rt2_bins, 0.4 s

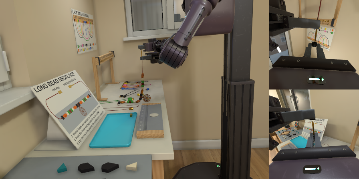R 388 -175 286, 71 70 0, 70 -71 -1, 4. L 388 -171 356, 71 -71 0, 71 71 0, 17. Base. Camera 305 1141 417, 11 -96 -24, -99 -9 -8

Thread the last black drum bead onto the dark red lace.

0 128 128 128 128 128 128 254 129 129 124 128 128 128 233 128 128 128
